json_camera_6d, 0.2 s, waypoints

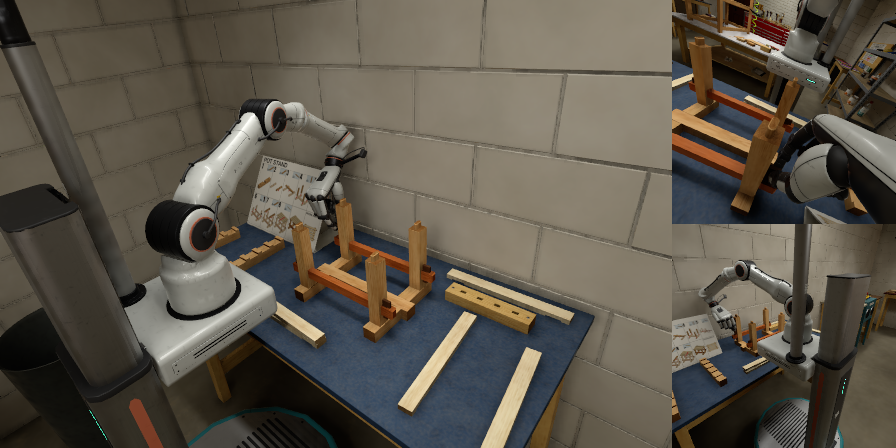R -1 -1 1381, 27 92 29, -71 39 -58, 0, tips 30 58 176, 32 81 176, 8 50 103, -13 47 96, -28 47 88. Base. Camera 804, -10 -87 -47
{"arm": {"position": [-0.001, -0.001, 1.381], "rotation": [0.646, 0.050, -0.762, -0.715, 0.390, -0.581], "gripper": 0.000, "thumb": [0.030, 0.058, 0.176], "index": [0.032, 0.081, 0.176], "middle": [0.008, 0.050, 0.103], "ring": [-0.013, 0.047, 0.096], "little": [-0.028, 0.047, 0.088]}, "base": [0.000, 0.000, 0.000]}

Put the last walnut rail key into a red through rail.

{"arm": {"position": [0.000, 0.005, 1.383], "rotation": [0.647, 0.051, -0.761, -0.714, 0.392, -0.580], "gripper": 0.000, "thumb": [0.032, 0.082, 0.166], "index": [0.029, 0.063, 0.169], "middle": [0.008, 0.051, 0.103], "ring": [-0.014, 0.047, 0.095], "little": [-0.027, 0.048, 0.088]}, "base": [0.000, 0.000, 0.000]}
